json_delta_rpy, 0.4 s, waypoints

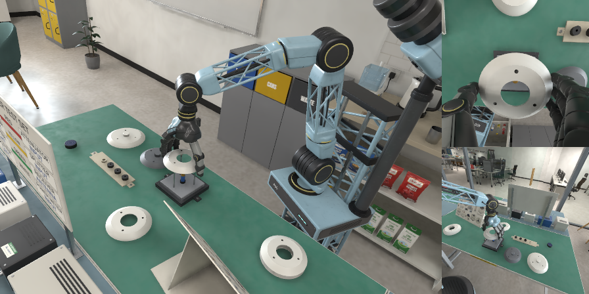R 601 -103 143, 1 1 -100, 40 -92 -1, 144, tips 0 -85 177, 30 77 179, 0 83 178, -30 77 179. Base. Camera 904 725 826, -39 -72 -57, -91 40 12

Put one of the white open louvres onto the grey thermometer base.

{"arm": {"position": {"x": 0.1, "y": 0.1, "z": -9.2}, "grip": 0.85, "thumb": {"thumb_x": 0.0, "thumb_y": 14.6, "thumb_z": 3.8}, "index": {"index_x": 0.0, "index_y": -4.2, "index_z": 1.0}, "middle": {"middle_x": 0.0, "middle_y": -13.3, "middle_z": 3.0}, "ring": {"ring_x": 0.0, "ring_y": -4.6, "ring_z": 0.9}}}
